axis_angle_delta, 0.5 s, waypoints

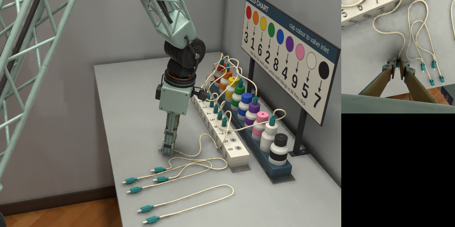R 410 -500 875, 6 13 -99, -91 42 0, 13. Base. Camera -559 -277 1630, 82 -19 -54, -24 -97 -1

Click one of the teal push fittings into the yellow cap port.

position: 0.2 -0.1 2.1; rotation: -0.92 0.25 0.31 1.6; gripper: 0.0
base: 0.0 0.0 0.0
